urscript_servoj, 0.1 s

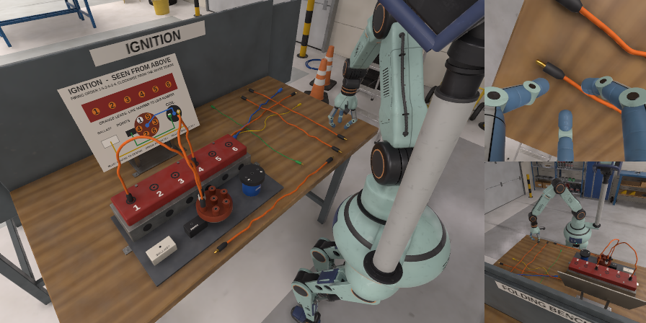R joints 55 28 110 8 40 -52, 242 -379 912, -4 2 -100, 99 -15 -5, 42, tips 0 -29 146, 25 15 147, -25 15 147. Torso joints 275. Base. Camera 4 670 1621, 43 -58 -69, -80 -60 1
servoj([0.9569, 0.4907, 1.9186, 0.1347, 0.6991, -0.9103])
rq_move(179)
set_thumb([0.000, -0.029, 0.146])
set_index([0.025, 0.015, 0.147])
set_middle([-0.025, 0.015, 0.147])
set_torso([0.275])
set_base([0.000, 0.000, 0.0000])

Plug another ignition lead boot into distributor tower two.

servoj([0.9683, 0.5358, 1.9464, 0.1378, 0.6188, -0.9035])
